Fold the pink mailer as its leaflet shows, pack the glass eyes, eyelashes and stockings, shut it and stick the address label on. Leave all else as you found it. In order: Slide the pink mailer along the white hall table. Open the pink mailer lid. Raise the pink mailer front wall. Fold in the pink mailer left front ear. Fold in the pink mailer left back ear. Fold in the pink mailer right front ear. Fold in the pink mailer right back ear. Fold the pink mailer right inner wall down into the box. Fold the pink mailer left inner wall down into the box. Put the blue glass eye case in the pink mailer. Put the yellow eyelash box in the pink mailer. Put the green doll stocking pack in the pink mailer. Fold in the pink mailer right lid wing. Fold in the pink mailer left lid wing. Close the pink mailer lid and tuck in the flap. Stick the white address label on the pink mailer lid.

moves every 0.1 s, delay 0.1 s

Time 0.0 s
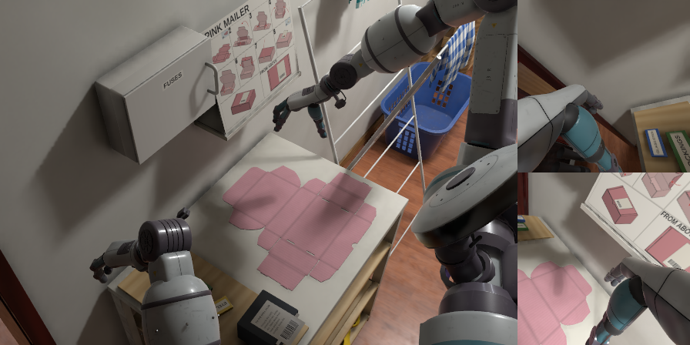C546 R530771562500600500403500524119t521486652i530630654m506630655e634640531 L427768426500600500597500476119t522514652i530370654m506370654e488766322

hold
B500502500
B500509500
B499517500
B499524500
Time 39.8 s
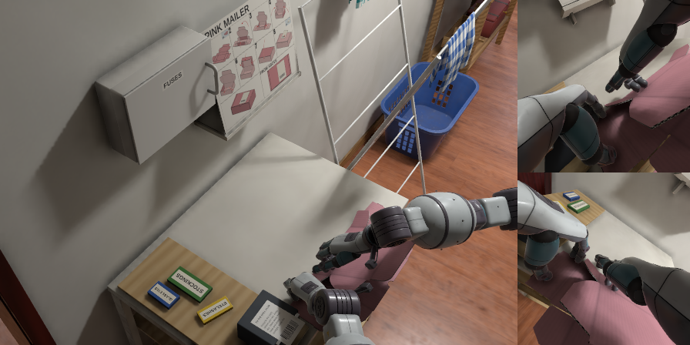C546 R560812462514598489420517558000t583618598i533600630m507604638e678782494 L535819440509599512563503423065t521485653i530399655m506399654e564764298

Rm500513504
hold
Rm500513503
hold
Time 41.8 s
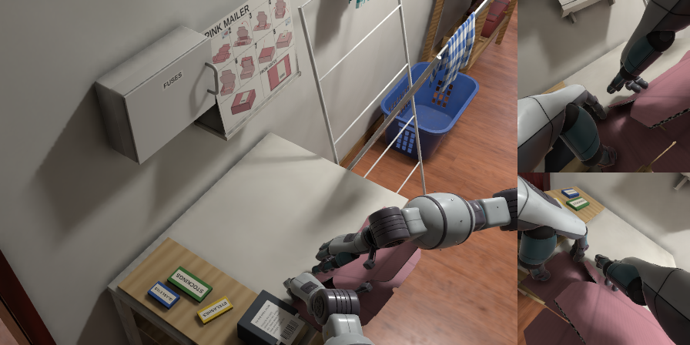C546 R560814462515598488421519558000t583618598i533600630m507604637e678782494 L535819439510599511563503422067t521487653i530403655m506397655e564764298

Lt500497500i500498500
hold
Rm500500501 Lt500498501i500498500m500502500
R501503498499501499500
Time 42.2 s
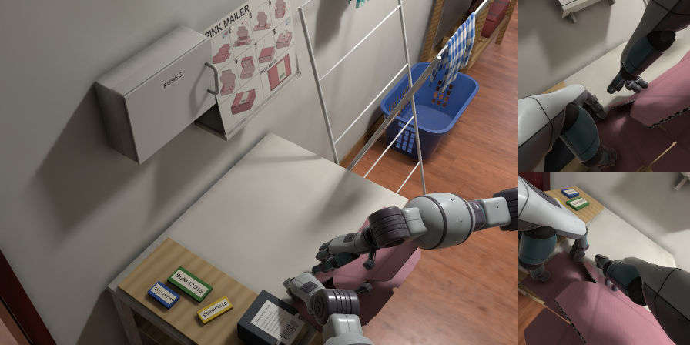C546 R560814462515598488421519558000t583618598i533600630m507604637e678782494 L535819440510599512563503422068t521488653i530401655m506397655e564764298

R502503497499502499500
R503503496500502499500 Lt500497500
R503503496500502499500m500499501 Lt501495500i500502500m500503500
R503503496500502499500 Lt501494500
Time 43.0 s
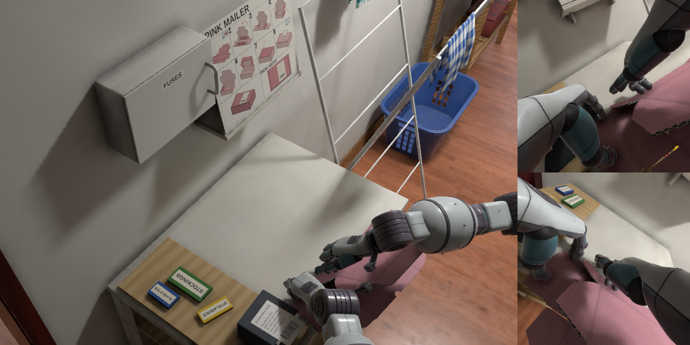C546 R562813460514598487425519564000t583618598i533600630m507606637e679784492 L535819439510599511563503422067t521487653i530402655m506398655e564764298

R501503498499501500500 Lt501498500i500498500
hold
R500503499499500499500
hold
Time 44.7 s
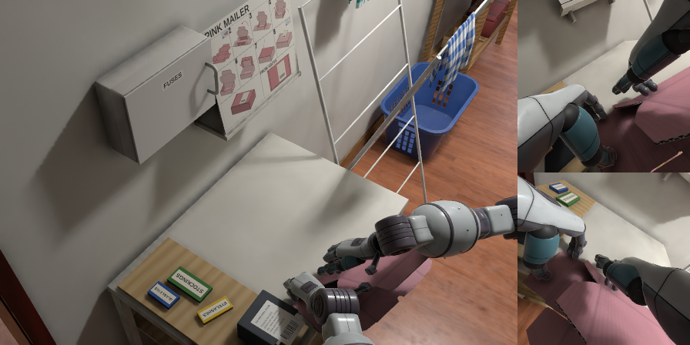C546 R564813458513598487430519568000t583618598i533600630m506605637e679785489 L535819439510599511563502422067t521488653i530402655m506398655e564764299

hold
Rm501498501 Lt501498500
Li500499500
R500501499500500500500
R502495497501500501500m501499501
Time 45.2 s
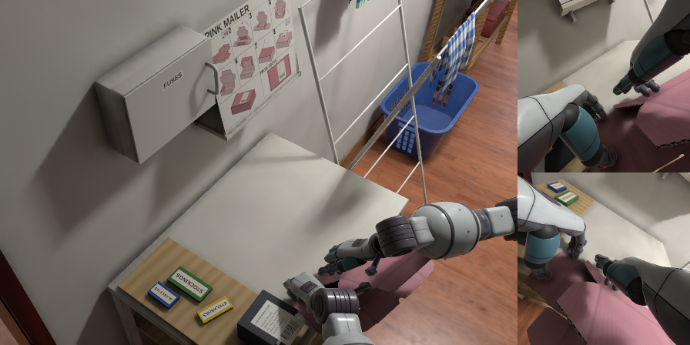C546 R565813458513598486430519569000t583618598i533600630m506605637e680786489 L535819439510599511563502422068t520488653i530401655m506399655e564764299

R505488495502500502500
R513481492504500504500e507498504 Lt501498501
R520477490506500505500e512498506 Lt501497501
R523472491506500505500e512498506 Li500499500
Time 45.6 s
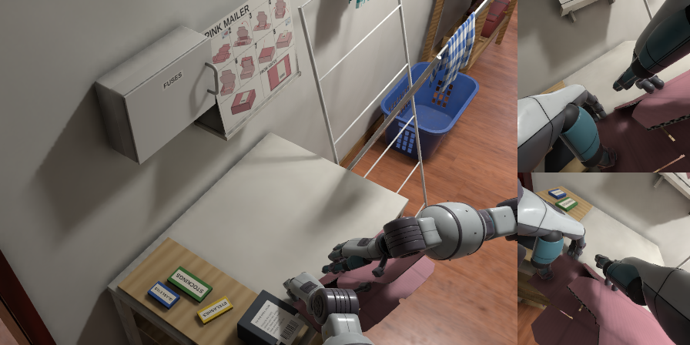C546 R567810456510599489430515570000t583618598i533600630m507604638e681785489 L535819439510599511563502422068t521488653i530400655m506399655e564764299

R523468493506500505500m500500499
R517464501505500504500 Lt501496500i500501500m500502499
R509463508504500503500 Lt501494500i500503500
R499463515503500502500e489490514
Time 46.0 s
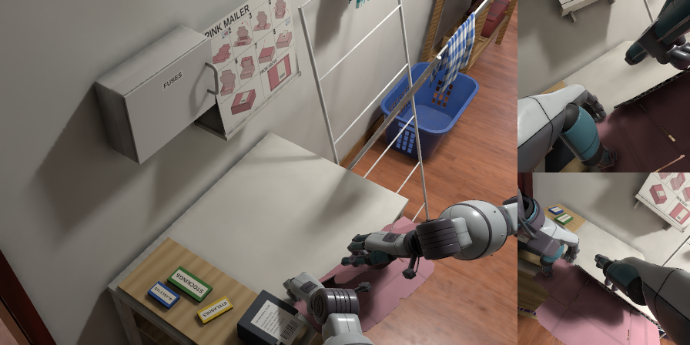C546 R577794453500600499429501571000t583618598i534600630m507605637e686784492 L535819439510599511563502422068t521488653i530400655m505399655e564764299

R492465521503499502500e485487518
R488462527503493502500e490482525 Lt501496501i500499500
R489462528502486503500e499478532
R495465526501478503500 Lt501497501m500502500
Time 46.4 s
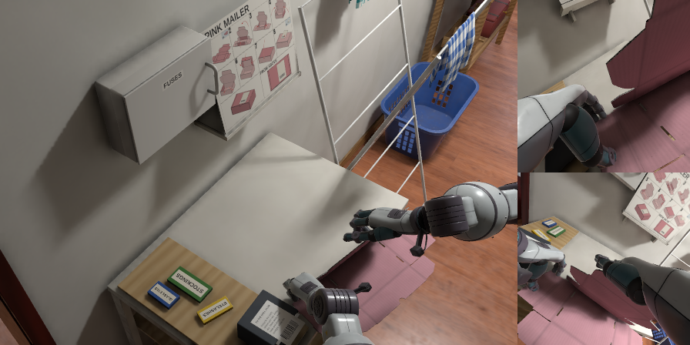C546 R575777462495600504426494567000t584618598i534600630m507605637e681779500 L535819439510599511563502422067t521488653i530402655m505398654e564764299

R501473523500471502500
R504476521500468502500
R505479518499468502500
R505481517498469502500
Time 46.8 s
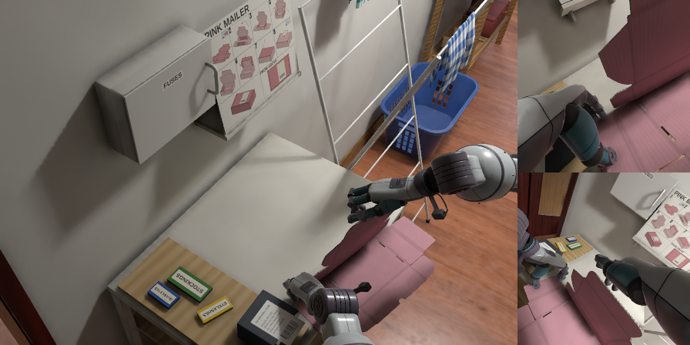C546 R575764472491600504406490533000t584618598i534600630m507605637e690766517 L535819439510599511563502422067t521488653i530401655m505399655e564764299

R504483516498472501500
R503487512498479501500
R501492508498486501500
hold
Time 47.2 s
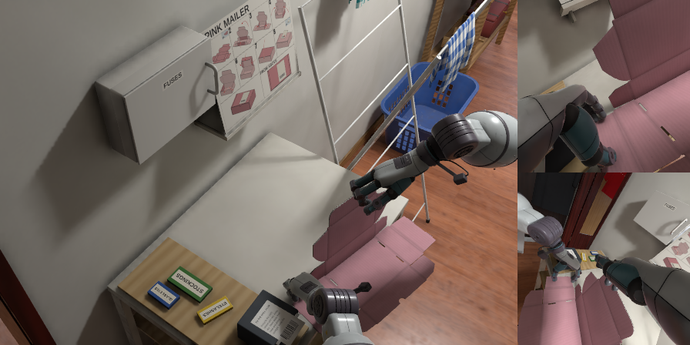C546 R577756477489599500401489493000t584618598i534600630m507605637e701753529 L535819439510599511563502422067t521488653i530401655m505399655e564764299

R498500502499498500500
hold
hold
hold
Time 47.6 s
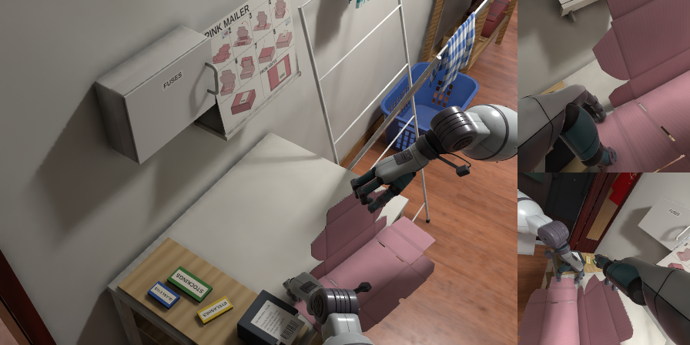C546 R578755478488599498402488487000t584618598i534600630m507605637e703751530 L535819439510599511563502422067t521488653i530401655m505399655e564764299

hold
R501508500500504499500
R504517499500510499500
R509531497500517499500
R513542495500524499500
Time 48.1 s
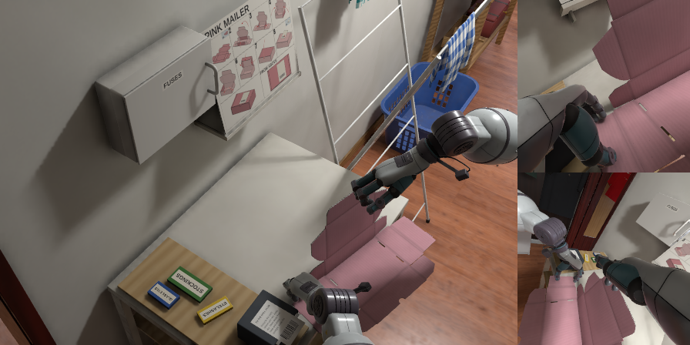C546 R578757478489599498401489492000t584618598i534600630m507605637e704753528 L535819439510599511563502422067t521488653i530401655m505399655e564764299

R516550494501528499500
R516554494502530501500
R515558496504529504500e526536457 L501512499
R514561497507527506500e529534453 L501509499
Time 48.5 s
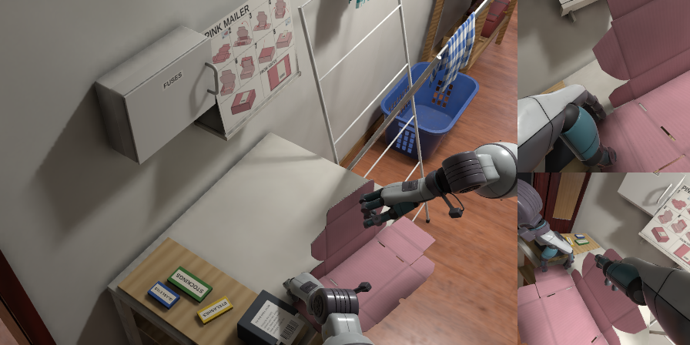C546 R585778476489599502406489533000t584618598i534600630m507605637e713767515 L535819439510599511563502422067t521488653i530401655m505399655e564764299

R512563499510525509500e531531449 L500506499
R510562499511522512500e530527448 L500503500
R507557499511517512500e525522453
R504551501511513510500e517517461
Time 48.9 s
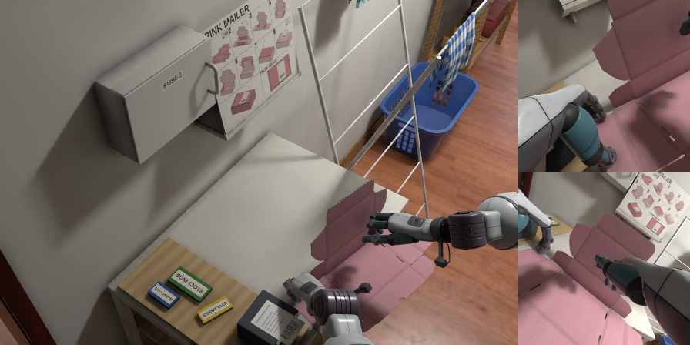C546 R590804477479596518427473563000t584618598i534600630m507605637e726780495 L535819439510599512563503423067t521488653i530401655m505399655e564764298

R498544506511508510500e509510473 L500504500i500499500m500499500
R494538509510504509500e504506484 L500504500i500498500
R491527510507501506500 Lt501497500i500498500
R490516511504499503500
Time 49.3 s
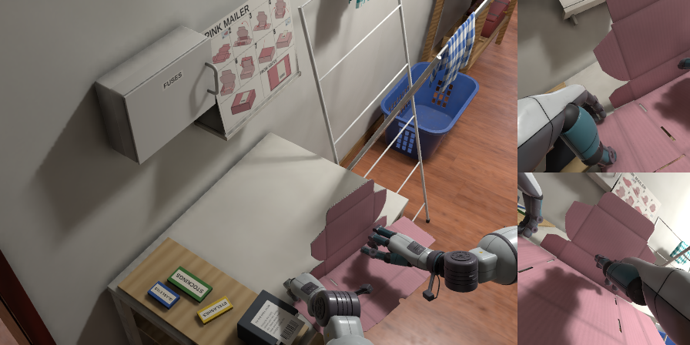C546 R589822480469589535442453567000t584618598i534600630m507605637e731785483 L535819439509599513563505423067t521488654i530400655m505399655e565764297

R487507516502496501500 Lt501496500
R484503520501492501500 Lt501495499
R481501522500489501500m500501500e494486528
R480501520499488500500e493484531
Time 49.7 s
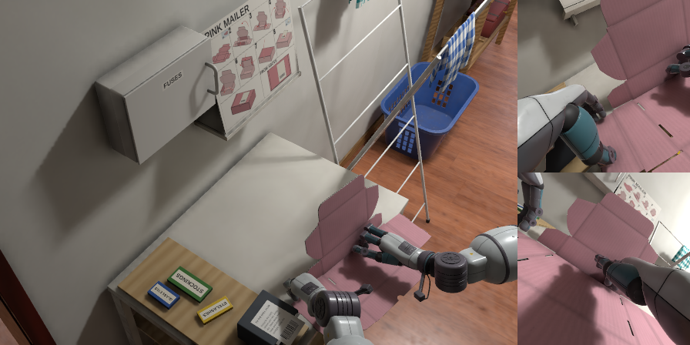C546 R583826487464586537440449561000t584618598i534600630m507604637e729784486 L535819439509599513563505423066t521486653i530399655m505399655e565764297

R479501520499488500500e492484529
R479501518499488500500e492485526
R479500517499488500500e491486524 Lt500500501
R481500514499489500500e491488521 Lt500501501
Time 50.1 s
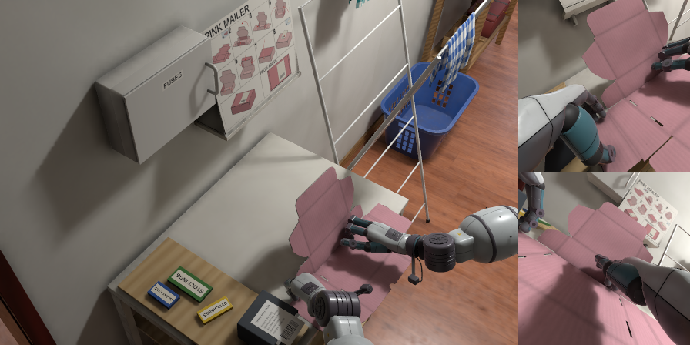C546 R573826495459586530430449549000t584618598i534600630m507605637e725777498 L535819440509599513563505423063t522483652i530399655m505399655e565764297

R487500509499493500500e493490516
R494497503499496499500e496492512 Lt499503501
R502487495497498497500
R508477487495499494500 Lt499504500
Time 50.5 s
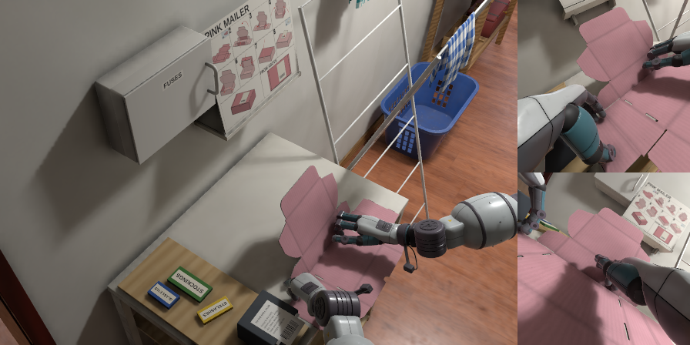C546 R567825499456586525424450541000t584618598i534600630m507605637e722773505 L535819440509599513563505423063t522482653i530399655m505399655e565764297

R509467482495499491500
R507461481495500489500e488486520 Lt499505500
R500455482494500490500e478487519 Lt499506500
R494451484494500490500e469490517
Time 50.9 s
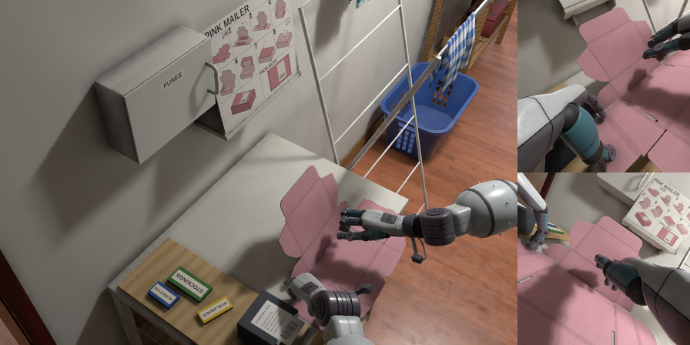C546 R571812492466592519419461544000t584618598i534600630m507605637e720768512 L535819440509599513563505423063t522482653i530399655m505399655e565764297

R490446484494500489500e459492516 Lt499507500
R488442484494499488500e451492514
R486441484494499489500e446492511 Lt499507500
R484444485495500490500e442491508 Lt499507500
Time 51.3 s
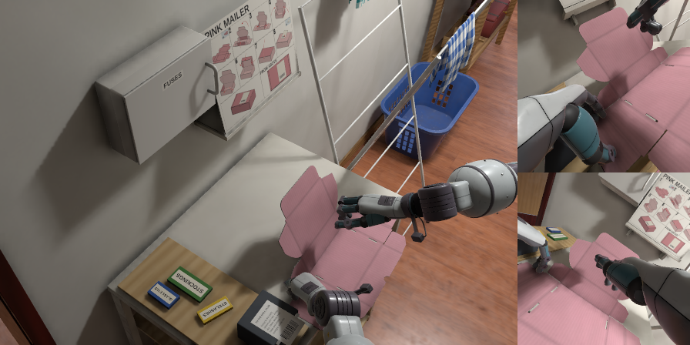C546 R569790485480597510414477547000t584618598i534600630m507605637e704764519 L535819440509599513563505423064t522483653i530399655m505399655e565764297

R480449489496500491500e441490505
R474453494497500493500e442488502
R468458499497500495500e445487500 Lt499506500
R465464503e451486499
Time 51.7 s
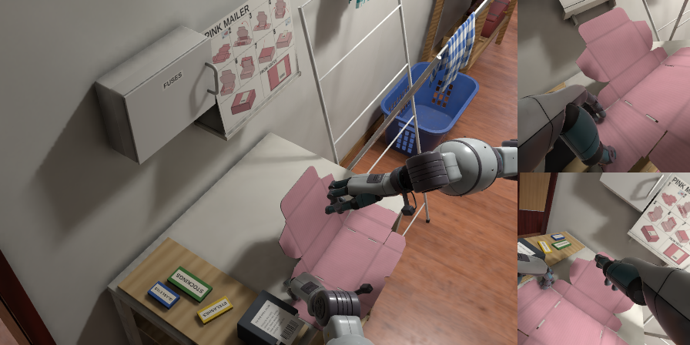C546 R561767479491600504413490548000t584618598i534600630m507605637e680760521 L535819440509599513563505423065t521485653i530399655m505399655e565764297

R472474503e464488499
R482484502
R491492501500500500500
hold
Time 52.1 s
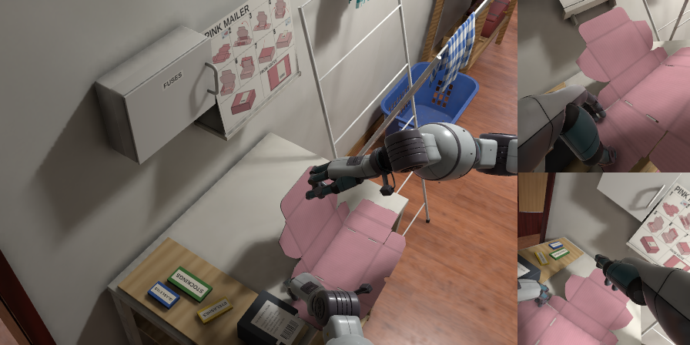C546 R550756480494600503412494548000t584618598i534600630m507605637e664755520 L535819440509599513563505423066t522485653i530399655m505399655e565764298

hold
hold
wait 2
R500500499
hold
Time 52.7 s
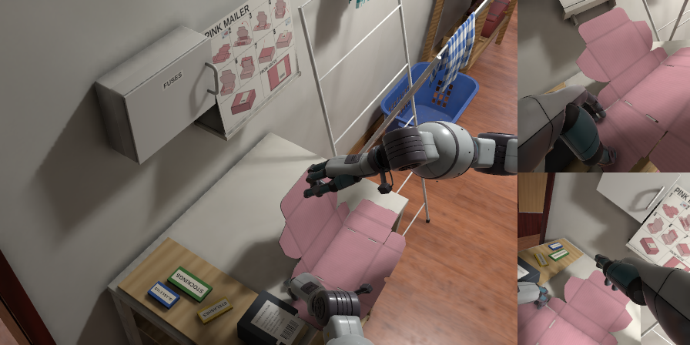C546 R549755480494600503412494548000t584618598i534600630m507605637e663755520 L535819440509599513563505423066t521486653i530399655m505399655e565764297

Lt498505501
R500500500
hold
R499501501
R493503504 L500508498500498500500
R484506507500501500500 L499511498500497500500
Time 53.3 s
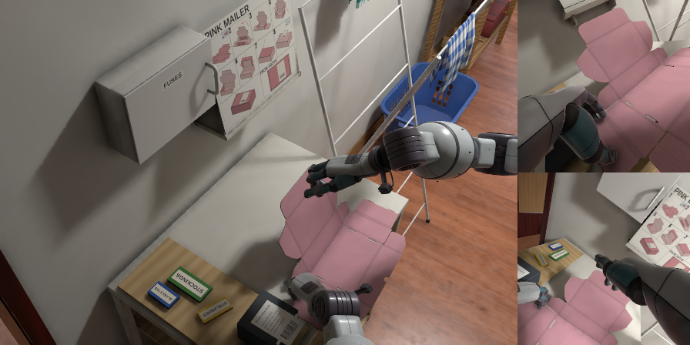C546 R549755480494600503412494548000t584618598i534600630m507605637e663755520 L535818440509599513563505423066t521485654i530399655m505399655e565764298

R469511514500503499500 L499514498501496501500t499505499
R458516520500504499500 L499516498501496501500
R456518521499503499500e478497493
R460518519500503500500e481497494 L500516498
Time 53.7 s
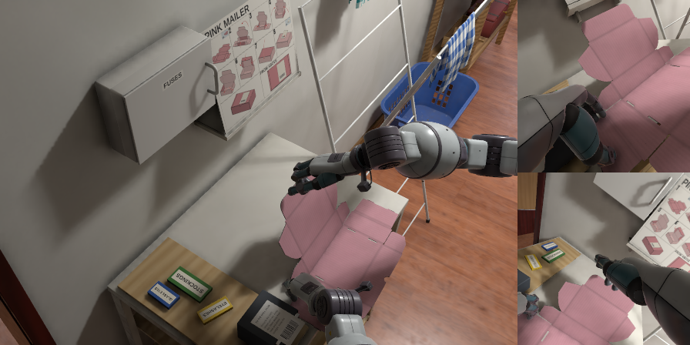C546 R537759486496600502414495551000t584618598i534600630m507605637e656754517 L535819440509599513567504426066t521486653i530399655m505399654e566766299

R469521514500502501500e487501493
R479526508500501500500e494506493
R489531504500501500500e501509493 Lt500503501m500499501
R495532500499501500500e506510494 Lt500503501m500499501
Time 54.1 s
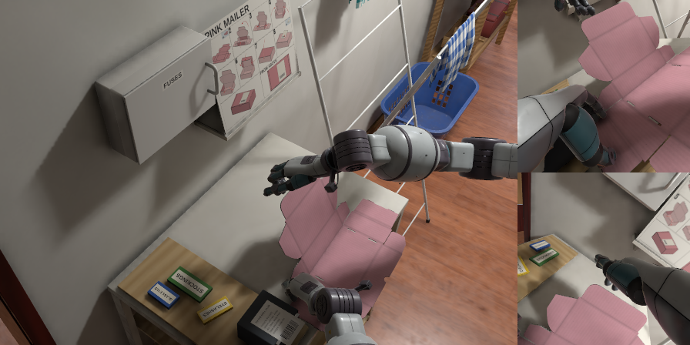C546 R524769492498600501415497553000t584618598i534600630m507605637e650754514 L535819440509599512568503426067t521487653i530399655m506399654e566766299

R501525496499500500500e508510496
R507514493 Lt500503501
R515503490
R521495486501500501500 Lt500502501
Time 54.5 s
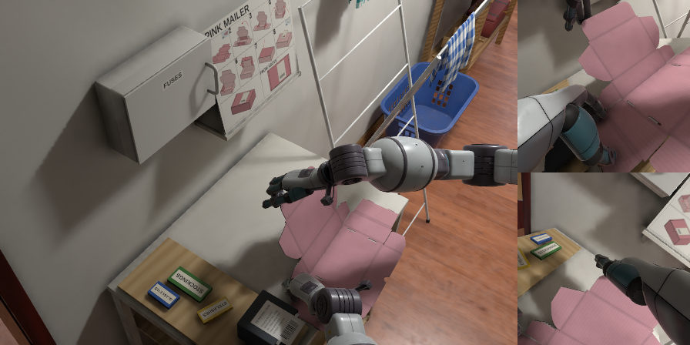C546 R525779490498600500416499554000t584618598i534600630m507605637e653758512 L535819440509599512568503426066t521486653i530399655m506399654e566766299

R525491483 Lm500498501
R527490481501500501500 Lt501502501
R529492481
R530495481501500500500e517504503
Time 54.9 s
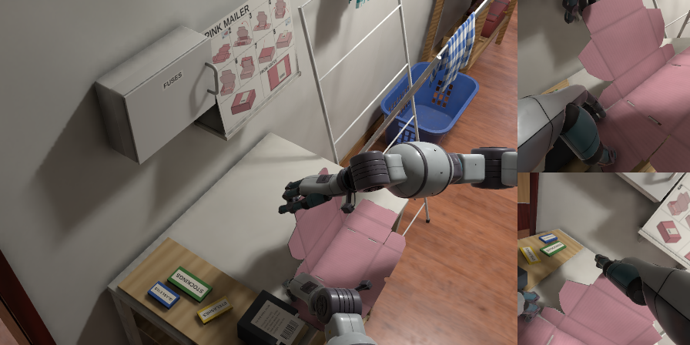C546 R536776483496600502416496554000t584618598i534600630m507605637e660761513 L535819440509599512568503426066t521486654i530399655m506399654e566766299

R530498480501500501500e518504502 Lm499499501
R530501480501500501500e518506500 Lt501503500
R530504479501500500500e518508498
R530505480501500500500e518508498 Lt501502500
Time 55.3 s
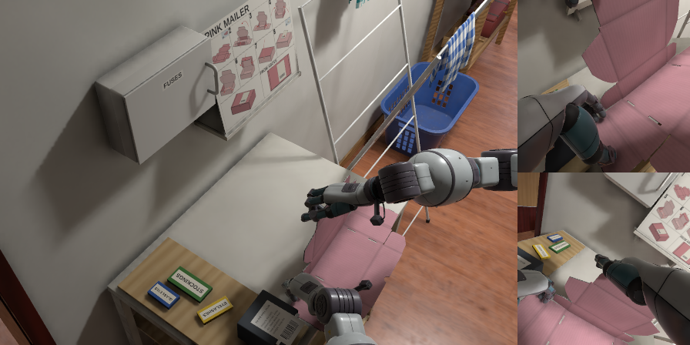C546 R550774474493600503416492554000t584618598i534600630m507605637e669764514 L535819440509599512567503426066t521486654i530399655m506399655e566766299

R528508480 Lm499498500
R527512479
R524516479i499500500
R521520481499500498500
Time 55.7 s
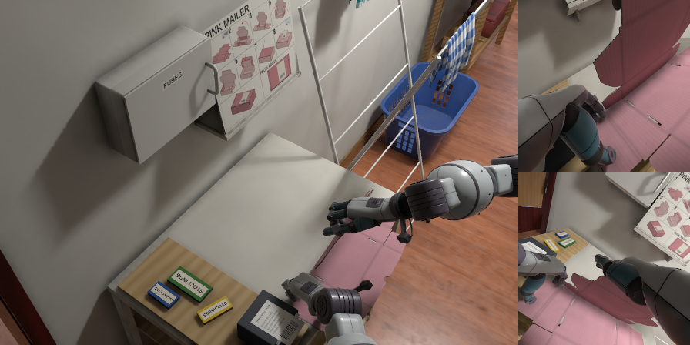C546 R563777465492600504416491554000t584618598i534600630m507605637e677768512 L535819440509599512567503426066t521486653i530399655m506399654e566766299

R515525484498500496500e511508493
R508529487497500494500e506507493
R499533492496500493500e502507492 Lt501502500
R492536497495500492500i500501500e498507492
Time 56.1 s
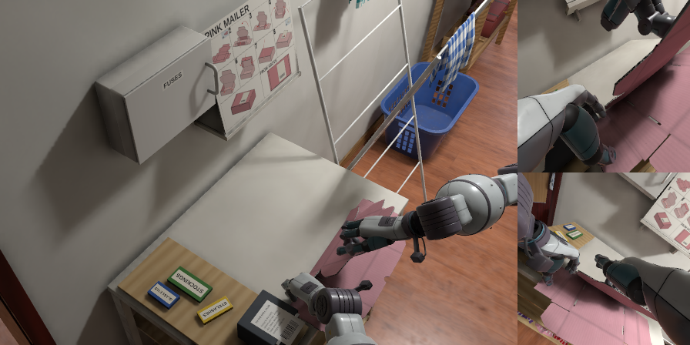C546 R571788458496600502416496554000t584618598i533600630m507605637e683772508 L535819439509599512567503426066t521486653i530399655m505398654e566766299

R485533503494500492500e492504494
R479530507494500492500 Lt501501501m500498501
R477526510495500493500m499499500
R479522511496500494500i501500500
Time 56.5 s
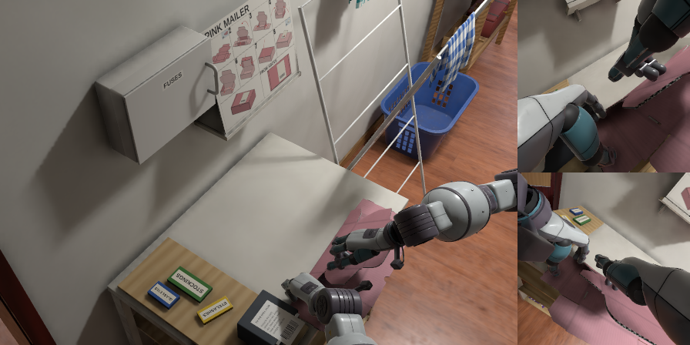C546 R566802458509599494416511554000t584618598i533601630m507606637e679774505 L535819439509599512567503426066t521486653i530399655m505398654e566766299

R483518510497500496500m500499501 Lm500499501
R487516509498500497500 Lt501501501
R494514504
R499512501m500501502
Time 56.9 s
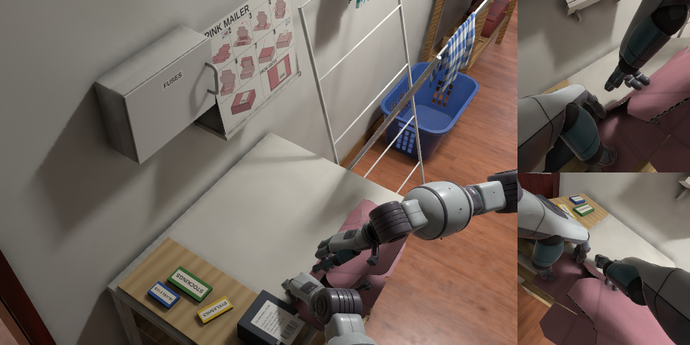C546 R559809462516598490417519553000t584618598i533601630m507604636e674774504 L535819439509599512568503426066t521486653i530399655m506399654e566766299

R501509499m500503503
hold
Rm500504504 Lt501501500m500499501
Rm500505505
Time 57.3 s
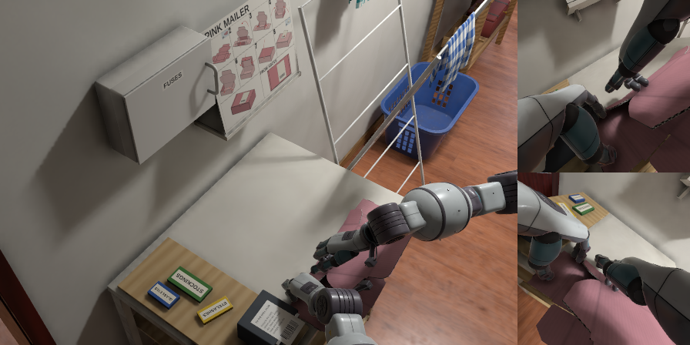C546 R559811462515598490417518553000t584618598i534601630m507602635e674775503 L535819439509599512567503426066t521485654i530399655m506398655e566766299

Rm500506505
Rm500506505
hold
Rm500506504
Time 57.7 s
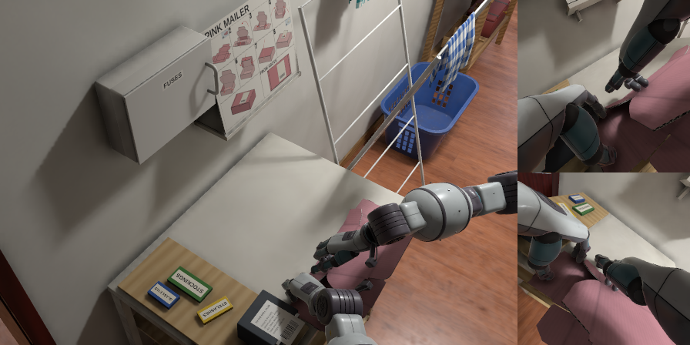C546 R559811462515598491417518553000t584618598i534601630m507604637e674775503 L535819439508599512568504426066t521485653i530399655m506398655e566766299

hold
hold
R499507500
hold
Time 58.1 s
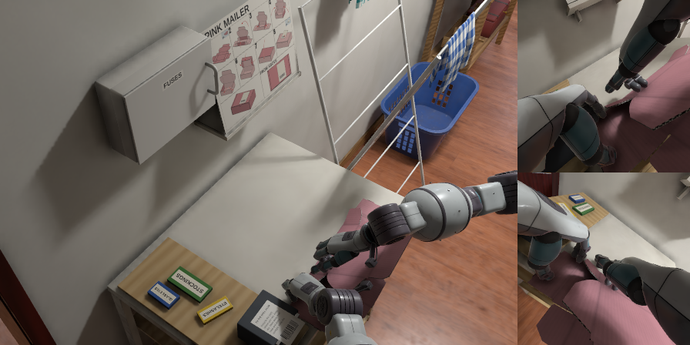C546 R559811462515598491417518553000t584618598i534601630m507607638e674775503 L535819439508599513568504426066t521486653i530399655m506399655e566766299

R500506500m500502503
R500505500
R499506501m500501502 Lm499499500
hold
